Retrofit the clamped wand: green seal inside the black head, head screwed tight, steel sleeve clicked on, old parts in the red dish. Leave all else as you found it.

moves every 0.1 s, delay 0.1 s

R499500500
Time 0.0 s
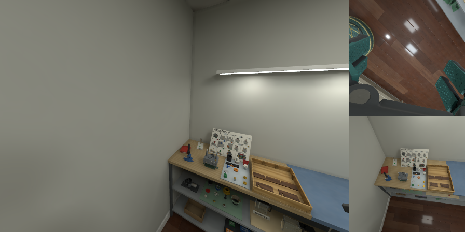C516 R667642311500600500600500497112e682601194 E501516

B502500500
B507500499
B513500498
R500500502 B520500497
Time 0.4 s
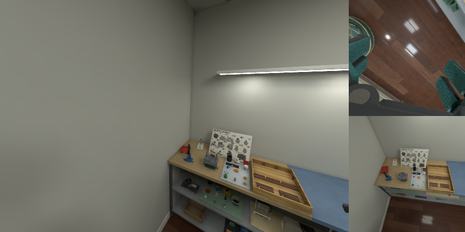C516 R667642311500600500600500497112e682601194 E501516

B527500495
B533500494
B539500494
B545500493
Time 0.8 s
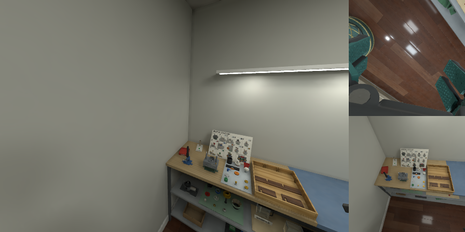C516 R667642311500600500600500497112e682601194 E501516

B550500491
B555499491
B559499490
B563499491
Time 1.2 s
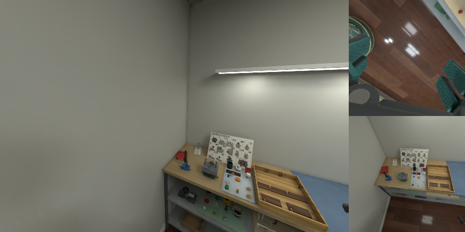C516 R668642311500600500600500497112e682601194 E501516

B566499491
B569499491
B571499490
B571499490
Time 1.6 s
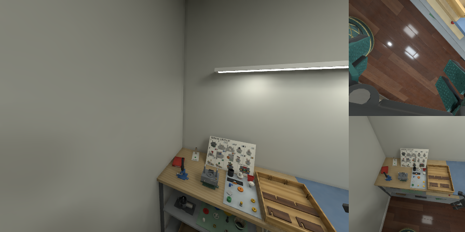C516 R667642311500600500600500497112e682601194 E501516

B572499490
B572500490
B571499489
B570499488
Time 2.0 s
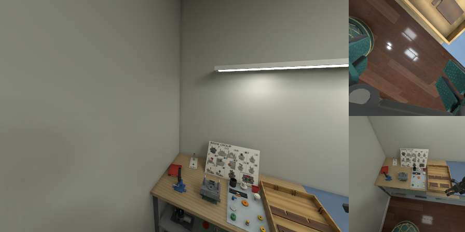C516 R667642311500600500600500497112e682601193 E501516

B569499490
B566500491
B562500491
B558500490
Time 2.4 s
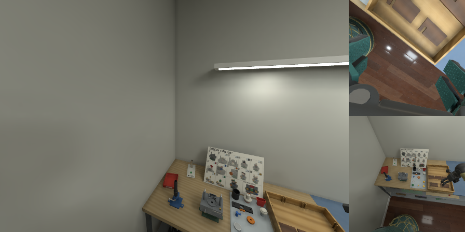C516 R667642311500600500600500497112e682601193 E501516

B554500490
B550500492
B545500493
B539500493
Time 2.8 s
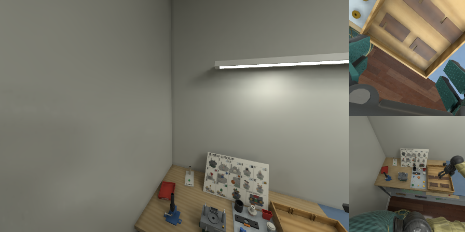C516 R667642311500600500600500497112e682601193 E501516

B532500494
B526500496
B520500497
B513500498
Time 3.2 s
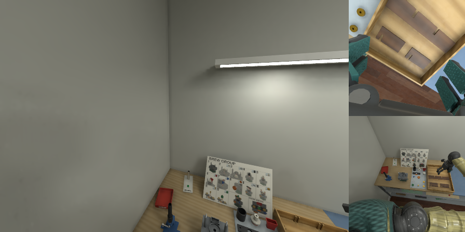C516 R667642311500600500600500497112e682601193 E501516

B506500499
hold
hold
hold
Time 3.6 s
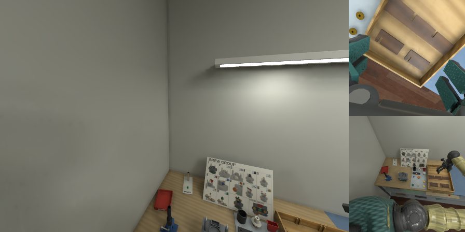C516 R667642311500600500600500497112e682601194 E501516

hold
hold
hold
hold
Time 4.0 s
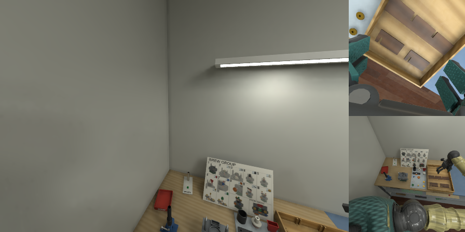C516 R667642311500600500600500497112e682601194 E501516

E501512
E502539
E503571
E504595
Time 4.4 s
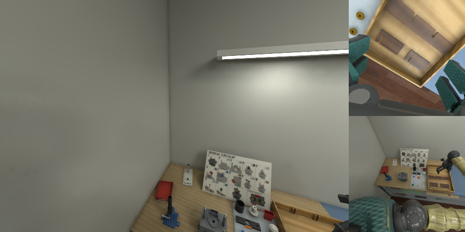C523 R668638310500600500600500496112e682597193 E502523

E504599
E504582
hold
hold
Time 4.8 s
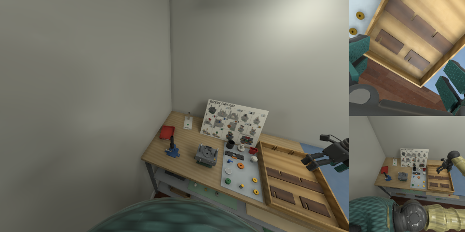C544 R669630310500600500600500495112e681589193 E503544

hold
hold
hold
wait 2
R489497503500499500460
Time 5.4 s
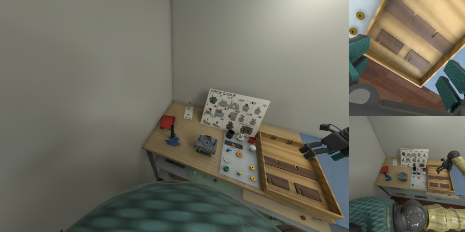C546 R670629310500600500600500495112e681588193 E503546

R477493507500498500460
R464489511500496500460
R453487514500495500461
R447486516500494500500
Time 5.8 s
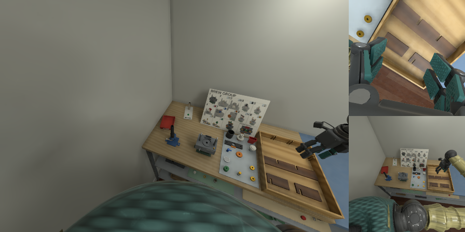C546 R658626314500600500600500499064e683586201 E503546

R446486516500494500500
R446485517500493500500
R446486517500492500500
R446487517500491501500
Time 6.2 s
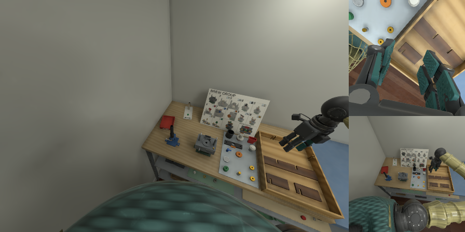C546 R635620321501600500600499509050e686580218 E503546

R447487516500491501500
R448488516500491501500
R449489516500491501500
R449489517500490501500
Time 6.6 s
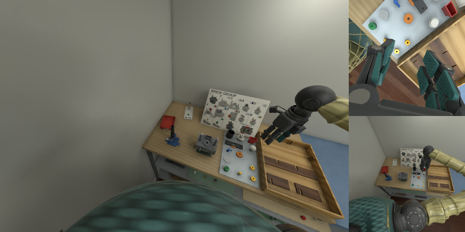C546 R613615328501600500597499522050e688571239 E503546

R448489517500490501500
R446489517500490501500
R445489516500490501500e485477558
R446490516500489501500e481480559
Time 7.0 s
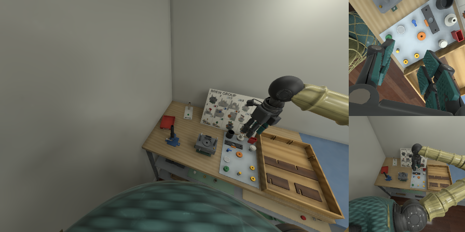C546 R591610335501600500593500537050e683559265 E503546

R447492516500489501500e478480558
R447492517500489501500e473478558
R446493517500490501500e470479556
R446493517501490500500e467482555
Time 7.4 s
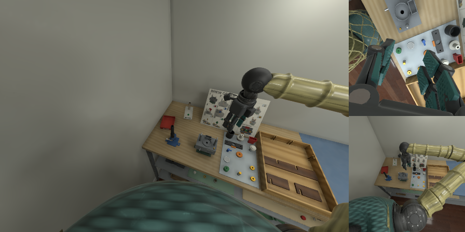C546 R568607342500600499586500552050e671550290 E503546

R445494517501490500500e465482553
R446496517500490501500e462486551
R447498517500490501500e460489548
R447500517500490501500e459490545
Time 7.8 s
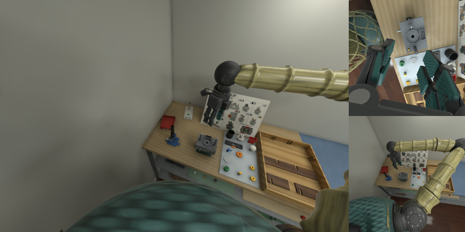C546 R545605349501600499577500564050e655544313 E503546

R446501516501491501500e458492542
R446504516501491501500e456495540
R447508517500492501500e455499538
R449513517500492501500e453502536
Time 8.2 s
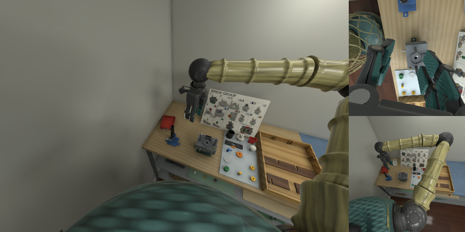C546 R522606356501600500567500574050e635541331 E503546

R451519516501492501500e455507533
R456527514501493501500e459513529
R463533512501494501500e465517524
R475535508501496501500e477519517
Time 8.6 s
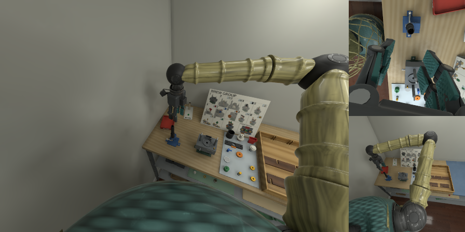C546 R502616363501600499559500581050e617545344 E503546

R487532505501497501500e486518511
R495524503e496513505
R499514501500499500500e497508503
R500507500500499500500
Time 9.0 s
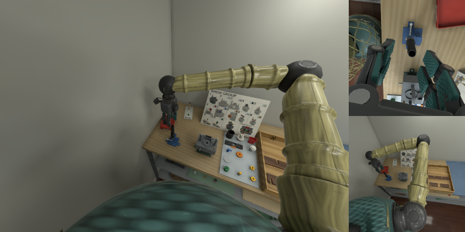C546 R496628365500600500555500583050e612551347 E503546

hold
hold
hold
R506506503500504500488
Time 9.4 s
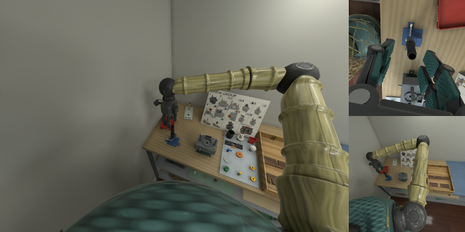C546 R496629365500600500555500584050e613552347 E503546

R511515505500507500500
R510525505500511500500e506513499
R505530503501514500500e501517502
R502530501501512500500e501515502
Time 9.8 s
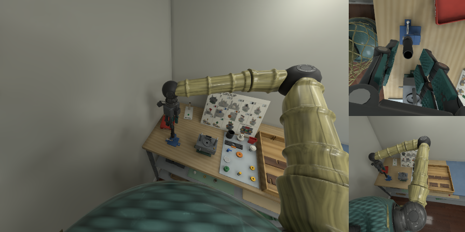C546 R500637366500600500565500576038e615557347 E503546

R500524500500507500500e500513502
R499517499
R500511499
R500505500
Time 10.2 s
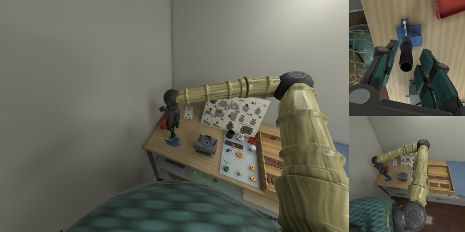C546 R500647366500600500572500570038e614561348 E503546

hold
hold
hold
R500500500500500500462
hold
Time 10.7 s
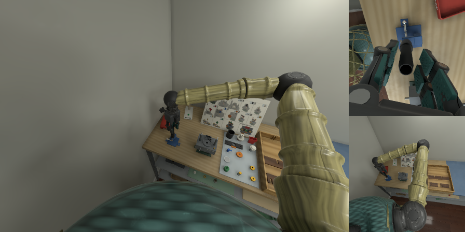C546 R500647367500600500572500570038e614561348 E503546

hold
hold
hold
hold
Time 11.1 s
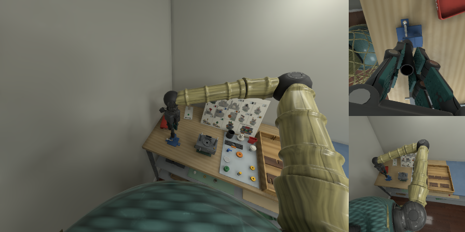C546 R500647366500600500572500570017e614561348 E503546

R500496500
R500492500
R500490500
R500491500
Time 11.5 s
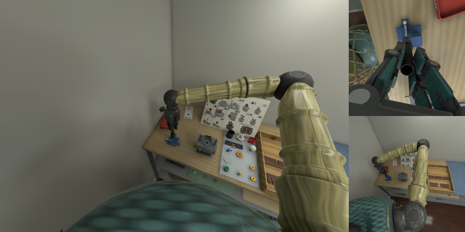C546 R500645366500600500572500570018e614559348 E503546

R500492500
R499494500e500500500
R499497500
hold
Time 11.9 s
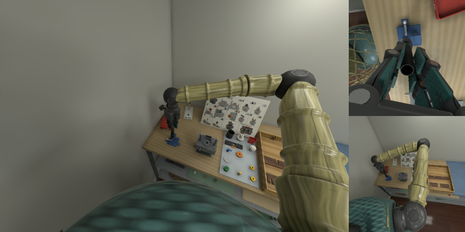C546 R500643366500600500572500570017e615559348 E503546

R500500500
hold
R500498500
R500489500
R500478500
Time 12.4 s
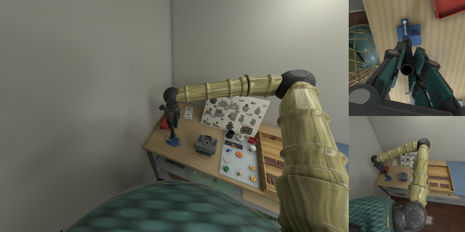C546 R500642367500600500572500570017e615558347 E503546

R499470500500502500500e503485496
R498469504500505500500e501487497
R497481516500507500500e495494501
R495496530500509500500e490500505
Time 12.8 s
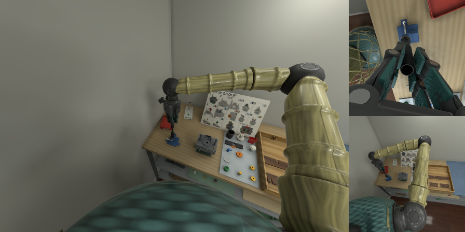C546 R500629368500600500575500566017e615552346 E503546

R494510541500513500500e486507508
R493518546500517500500e482510510
R493522545501519500500e482513510
R493524542501519500500e481514510
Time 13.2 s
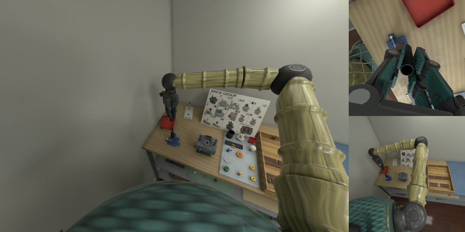C546 R497635388500600499589500545017e607556350 E503546

R494525540501519500500e482514509
R494526538501519500500e481515509
R494528538502519500500e480518509
R494530539502519500500e478519509
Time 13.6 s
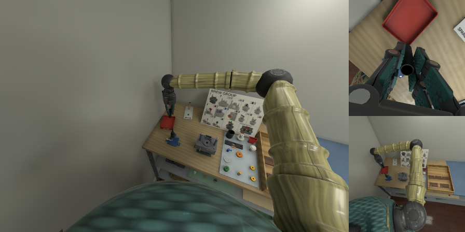C546 R494647405500600499598500518017e599563355 E503546

R494533539501518500500e476522509
R495535536501516500500e476522508
R496533529501513500500e480521506
R497529521501510500500e485518504
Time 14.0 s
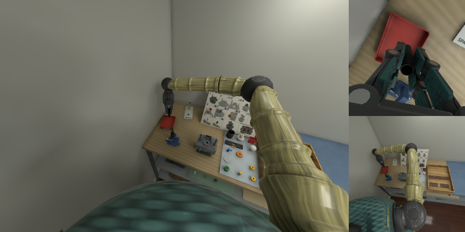C546 R492661421500600499600500494017e588572358 E503546

R498520512502506500500
R499515504
R500506502501501500500
R500502500
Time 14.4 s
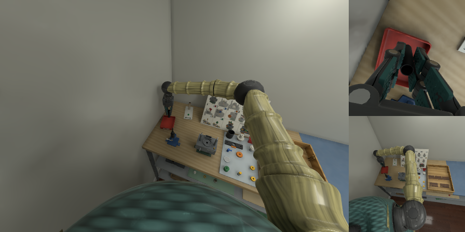C546 R492668424500600500599500488017e585575359 E503546

hold
hold
R500507500
R500514500e499511500
R500516499
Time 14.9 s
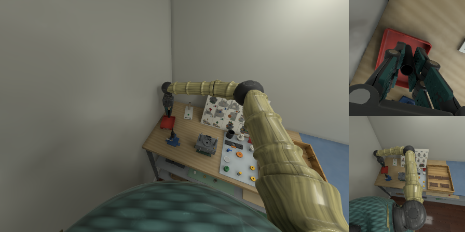C546 R492670424500600500599500488017e585577359 E503546

R500513499
R499508500
R499506499
R499504499
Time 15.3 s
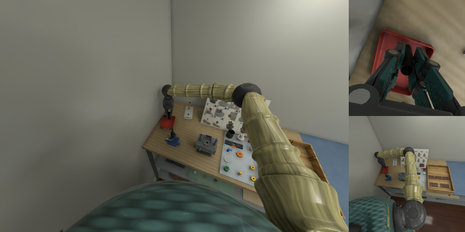C546 R492674424500600500599500488017e584579359 E503546

hold
R500500500
hold
R500500500500500500523
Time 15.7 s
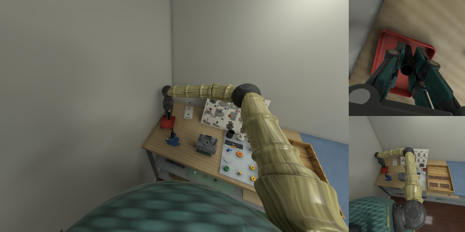C546 R492675424500600500599500488017e584579359 E503546

hold
hold
hold
hold
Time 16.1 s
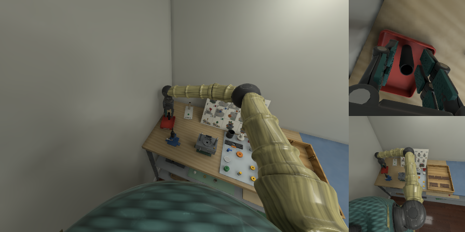C546 R492675424500600500599500488040e584579359 E503546

hold
R500498500
R500490500
R500479499500500500506e505491499
